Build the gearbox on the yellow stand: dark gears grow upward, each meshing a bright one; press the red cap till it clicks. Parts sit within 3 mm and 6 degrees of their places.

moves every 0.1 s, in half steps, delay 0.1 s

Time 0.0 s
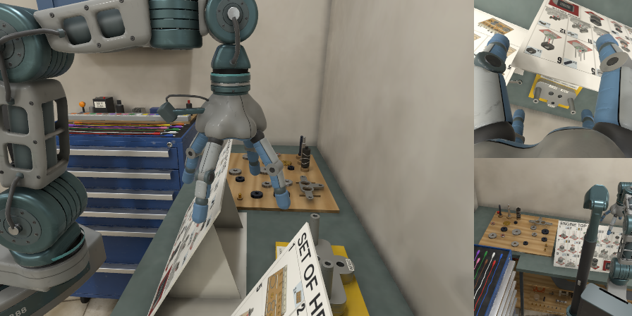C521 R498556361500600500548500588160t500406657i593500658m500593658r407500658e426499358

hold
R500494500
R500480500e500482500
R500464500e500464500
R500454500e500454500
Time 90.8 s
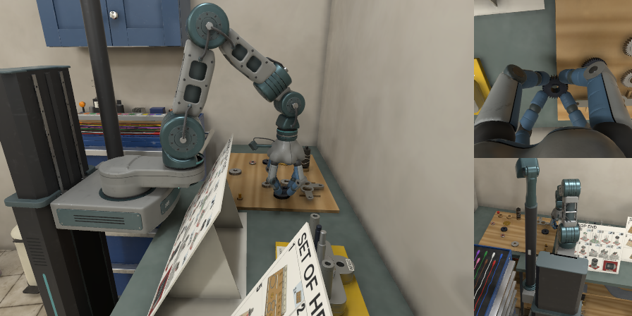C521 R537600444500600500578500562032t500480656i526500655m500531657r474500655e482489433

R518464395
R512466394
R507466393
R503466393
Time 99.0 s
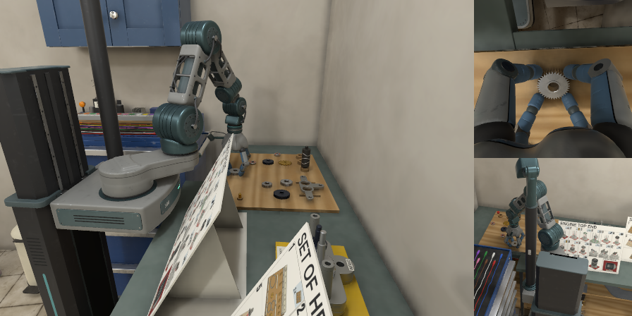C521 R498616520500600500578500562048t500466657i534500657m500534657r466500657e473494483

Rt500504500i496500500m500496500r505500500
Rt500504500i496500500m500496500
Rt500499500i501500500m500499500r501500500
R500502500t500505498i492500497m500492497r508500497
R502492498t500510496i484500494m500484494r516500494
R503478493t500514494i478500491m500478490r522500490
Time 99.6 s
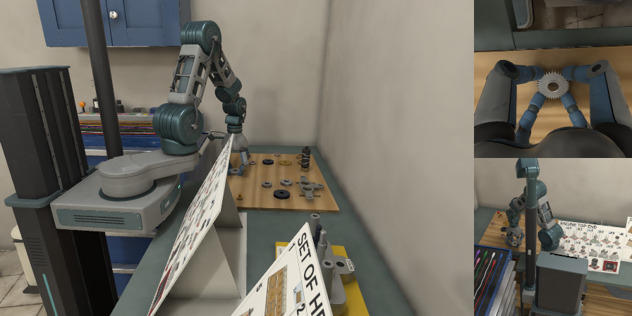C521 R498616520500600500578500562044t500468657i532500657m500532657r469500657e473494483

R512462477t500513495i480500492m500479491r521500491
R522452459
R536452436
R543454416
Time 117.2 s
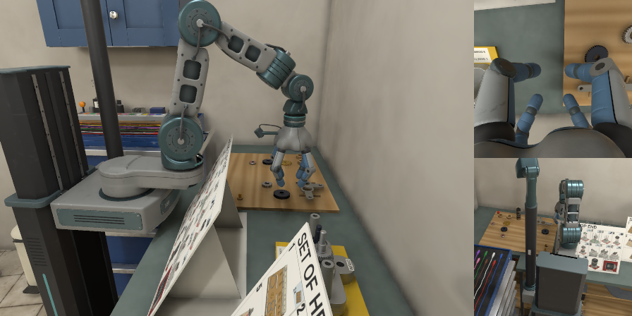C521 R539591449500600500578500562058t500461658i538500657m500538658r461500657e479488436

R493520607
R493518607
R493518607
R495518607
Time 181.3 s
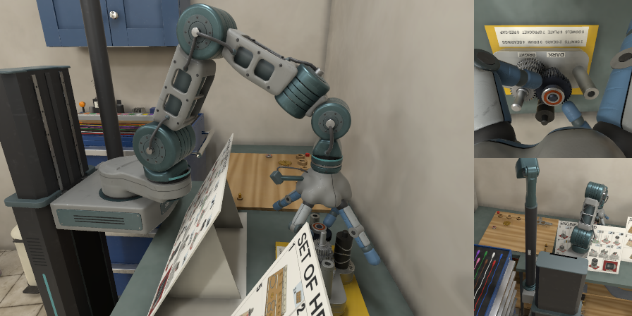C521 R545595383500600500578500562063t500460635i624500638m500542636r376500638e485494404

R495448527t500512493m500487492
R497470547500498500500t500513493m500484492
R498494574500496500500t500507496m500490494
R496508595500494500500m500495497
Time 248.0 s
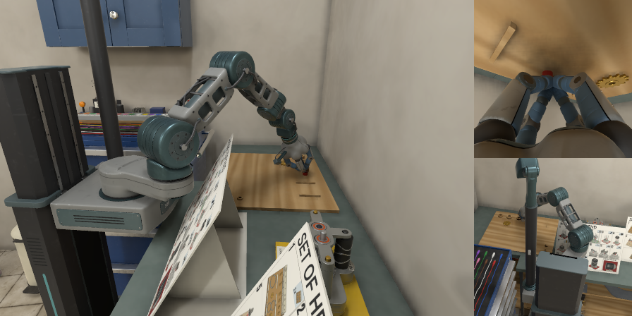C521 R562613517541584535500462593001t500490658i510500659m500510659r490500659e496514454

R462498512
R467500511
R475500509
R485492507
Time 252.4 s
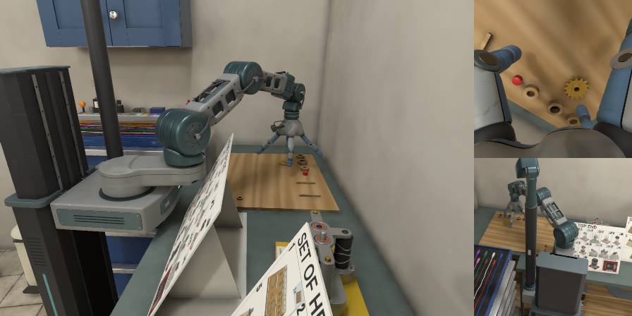C521 R553605529500600500513500599125t500429657i624500638m500573658r376500638e505522479

R499506515500508500500t500513500m500488500
R501508514500508500500t500512500m500489500
R499508515500510498500t500512500m500489500
R497508517500512498500t500512500m500488500
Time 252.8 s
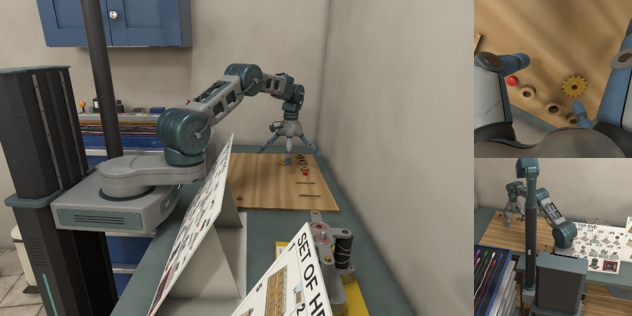C521 R553607532500600500519500598097t500444657i624500638m500560658r376500638e505524482

R500508518500514500500t500512492m500488500
R502508518500514500500t500512482m500488495
R500508518500514500500t500512473m500488485
R497510517500514500500t500505486m500489479
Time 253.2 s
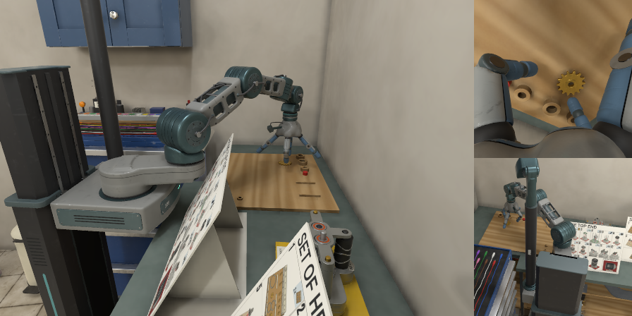C521 R553609536500600500529500596067t500460645i624500638m500546656r376500638e505527486

R499508516502512500500t500504488m500489474
R499508516502512500500m500496488
R499508516500512500500t500501497m500497492
R499510516500512500500t500502498i499500501m500498500r501500501
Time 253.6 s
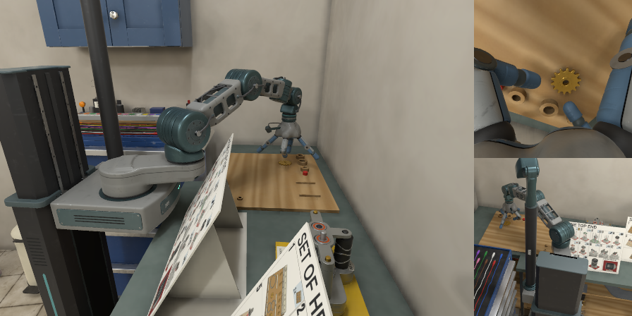C521 R553611540500600500538500593050t500466629i624500638m500535632r376500638e505529489

R499510516500510500500t500501500i500500499m500499498r501500500
R501510514500508500500t500502498i499500500m500498499r501500501
R498510513500508500500t500503498i496500503m500496498r504500503
R498510511500506500500t500503497i494500505m500495497r507500506
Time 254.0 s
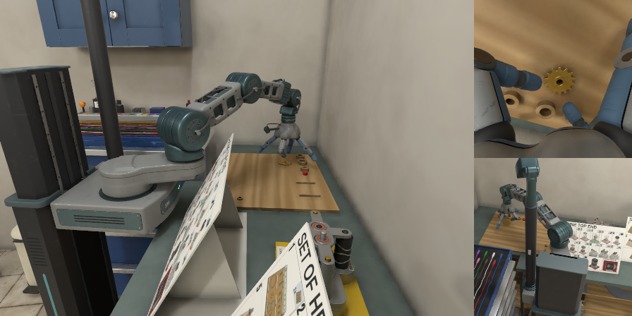C521 R553613543500600500545500589047t500468628i623500639m500533631r377500639e505532492

R500510508500504500500t500499500i501500500m500501497r499500499
R502508508500504500500
R501506506i504500496
R499504504
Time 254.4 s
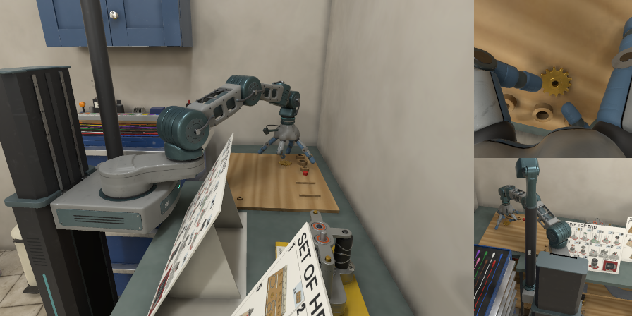C521 R553615545500600500548500588046t500467628i623500639m500533628r378500640e505534494

hold
R500502500
hold
R500500500500502500500
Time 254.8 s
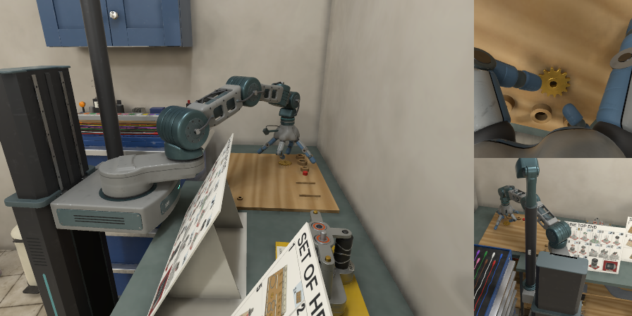C521 R552615546500600500548500588048t500467628i624500638m500534628r377500638e505534494

hold
hold
R500512498
R502526500
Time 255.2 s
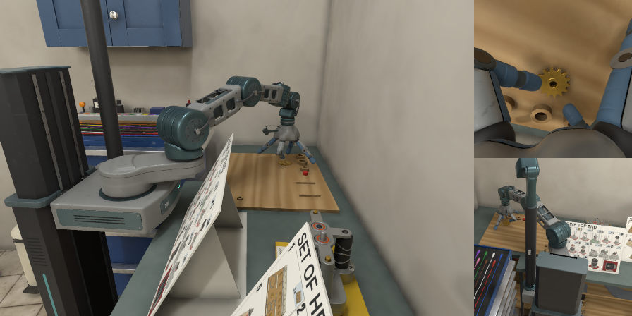C521 R553615546500600500549500587048t500467628i624500638m500534628r376500638e505535494

R502532500
R500530502
R500522500
R500514500
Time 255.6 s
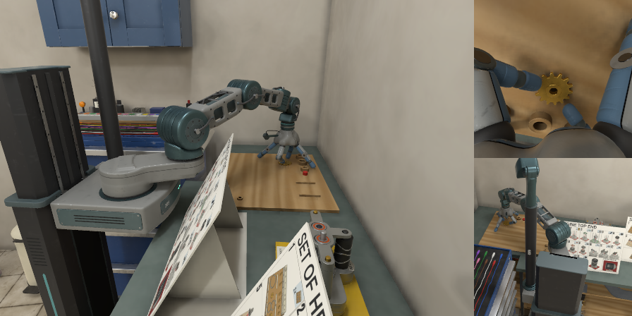C521 R553622546500600500549500587048t500467628i624500638m500534628r376500638e505538495

hold
hold
hold
R500510498t500505499m500495499
R500514498
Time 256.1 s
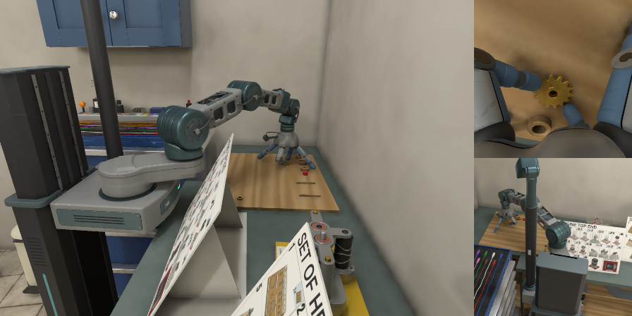C521 R553622546500600500549500587046t500468628i625500637m500533628r375500637e505538495

R500514500500500500500m500495500
Rt500501499m500499499
Rt500502498i496500503m500496497r505500504
Rt500504497i493500507m500493495r506500506
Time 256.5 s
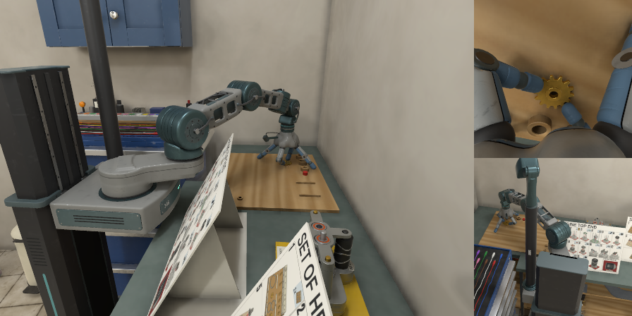C521 R553623546500600501548499587043t500470628i626500636m500532628r374500636e506538495

R498512498i494500506m500492494
Rt500505497
Ri493500506
R500510498i493500507r507500507
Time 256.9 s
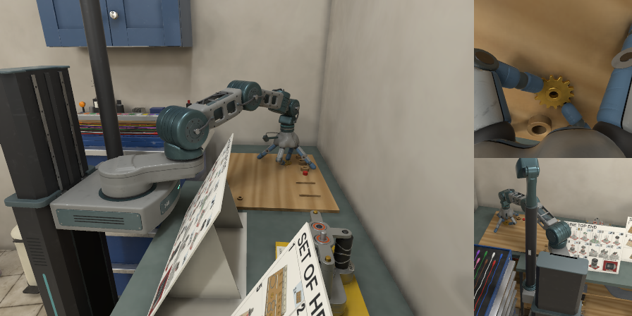C521 R553623546500600501548499587043t500470628i626500636m500532628r374500636e506538495

R500498498
R500480498i494500506
R497456496i493500507r507500507e496480489
R498436488i492500506r508500506e496468480
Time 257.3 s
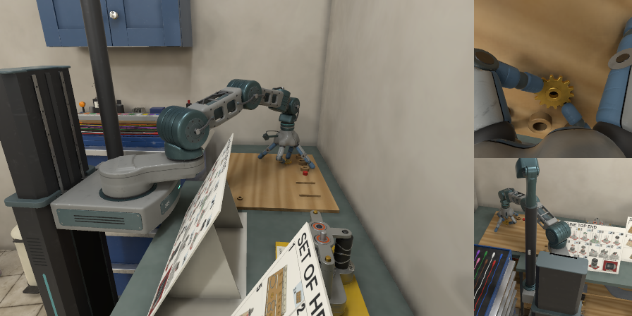C521 R553618546500600500548500587043t500470628i620500642m500532628r381500642e505536494

R499438465i492500506r508500506
R498452439500502500500i493500505r507500505
R497468413500504500500i493500505r507500505
R496476395500506500500i493500505r507500505
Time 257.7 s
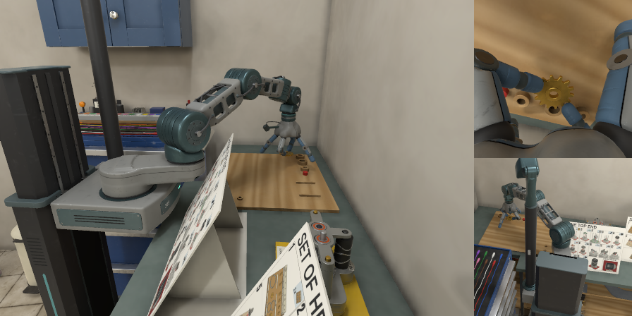C521 R552608534501600500550499587043t500470628i612500648m500532628r389500649e504524483

R494480389500506502500i493500505r507500504
R494480389498506502500
R494480387498506502500i498500501r501500501
R494482387500506500500i502500499r503500502
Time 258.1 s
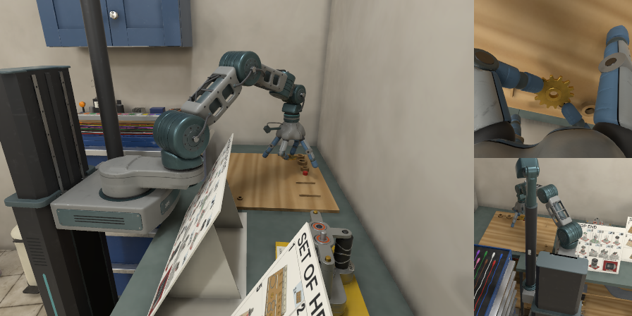C521 R551604510501600500554499584043t500470628i605500653m500532628r395500653e501512464

R494482387500508500500
R494480389498508502500i500500499r500500499
R494480389498508502500i501500499r499500499e481472422
R496482387498510502500r500500499e478476421
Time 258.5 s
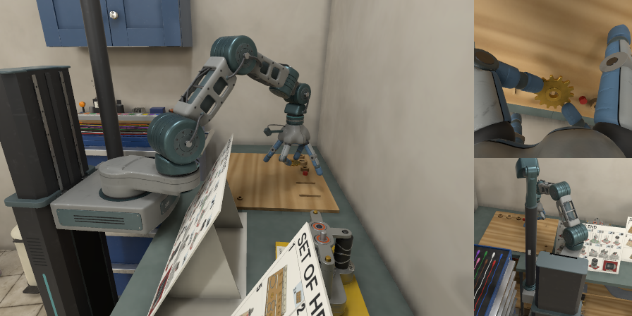C521 R549600486501600500558499581043t500470628i606500652m500532628r396500653e496504447

R496482387500510500500i496500502r504500502
R494482389500508500500
R494480389498508502500i495500503r505500503
R496480387498510502500i495500502
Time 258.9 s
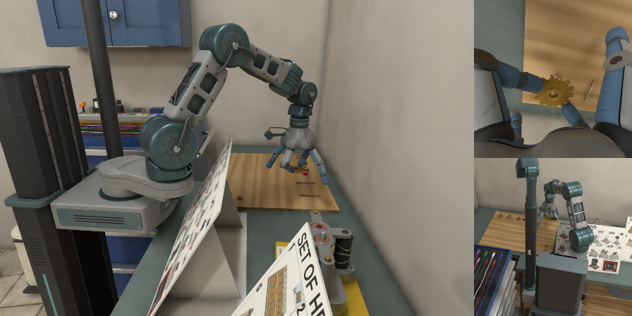C521 R548596462501600500563499577043t500470628i603500653m500532628r400500655e491499431

R496482387498510500500
R494482389500508500500
R494482389500508500500i497500501r500500499
R494482389498510500500
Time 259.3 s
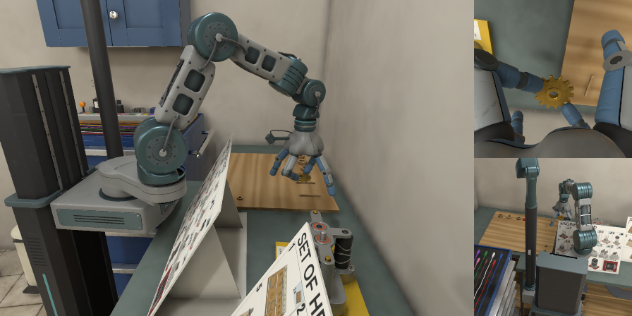C521 R547592438501600501568499573043t500470628i599500655m500532628r402500656e485495418

R494480389498510500500
R494480389500508500500
R496482387500508502500
R496482387498508502500
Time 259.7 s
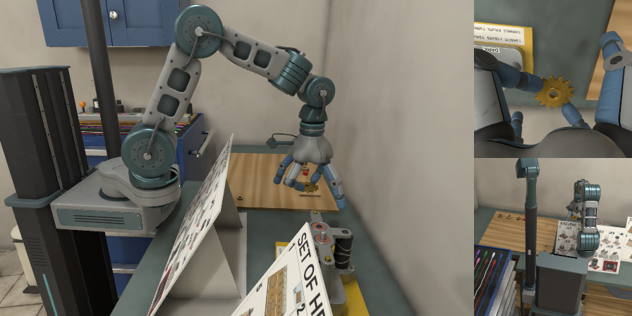C521 R545588414500600501573499568043t500470628i598500655m500532628r402500655e480494407

R496484389498508500500e484506452
R494486389500506500500
R492492387500506500500
R495496393500506500500
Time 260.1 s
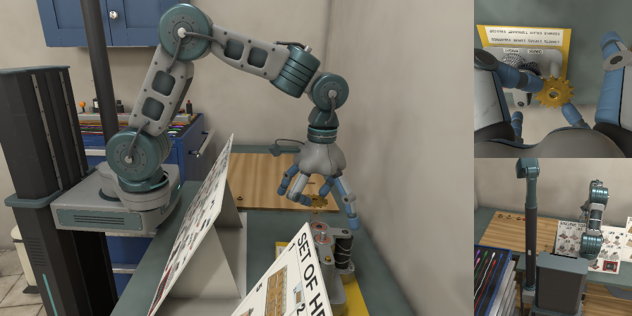C521 R544585389500600501576500565043t500470628i598500655m500532628r402500655e477495397

R496500409498504500500
R497502425498504498500
R499506451
R498508472
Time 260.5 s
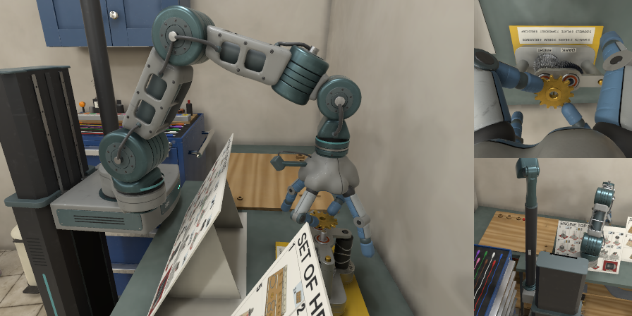C521 R543586373500600500578500563043t500470628i598500655m500532628r402500655e477496391

R500506488
hold
hold
R500500502
hold
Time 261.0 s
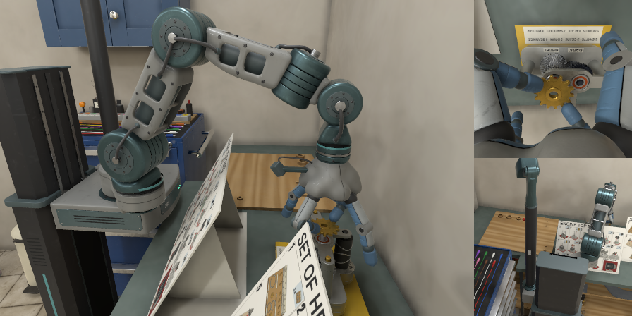C521 R543587372501600500578500563043t500470628i598500655m500532628r402500655e477497390

hold
hold
R500500502
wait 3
R500502500
R500506500
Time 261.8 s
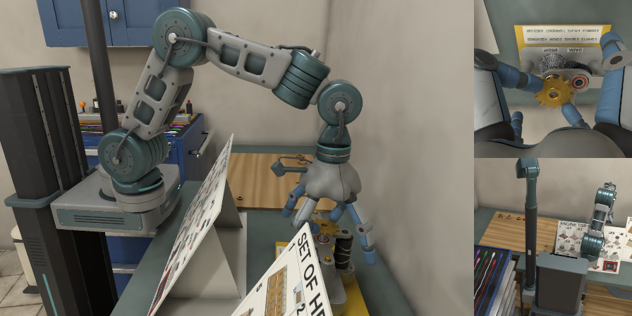C521 R543587372501600500578500563043t500470628i598500655m500532628r402500655e478497390

R500508500
R500508500
R500512500
R500516500
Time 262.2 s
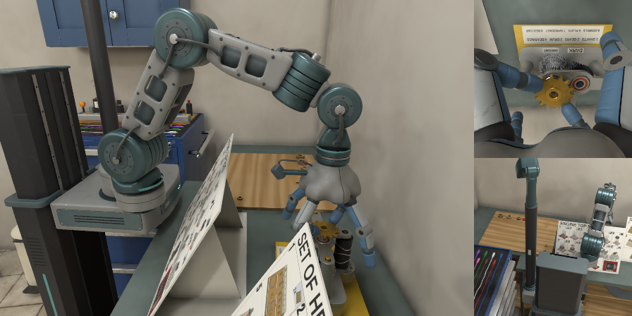C521 R543589372501600500578500563043t500470628i598500655m500532628r402500655e478497390

R500516500
R500514500
R500512500
R500508500
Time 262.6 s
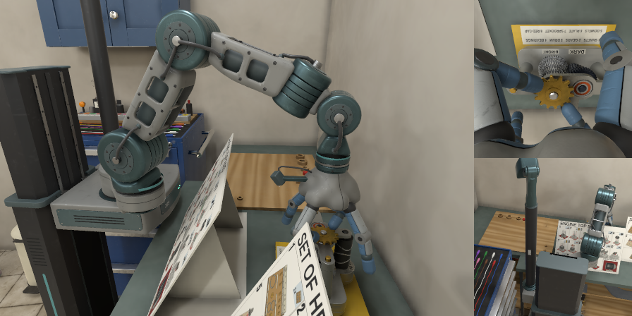C521 R543593372500600500578500563043t500470628i598500655m500532628r402500655e480498389

R500504500
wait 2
Rt500502499m500495497
R500498502t500500501m500499500
R500488502t500498500m500502500
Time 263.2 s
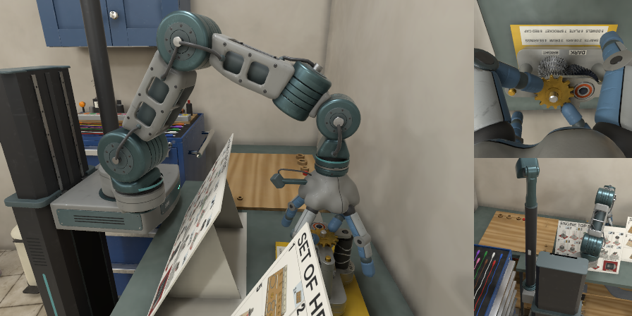C521 R543593372501600500578500563043t500470628i598500655m500531628r402500655e480498390

R501478506t500498500m500503501
R502474522t500497500i505500498m500502500r495500498
R507478544i513500493r487500493
R514492571500502500500t500499500i515500491r485500491
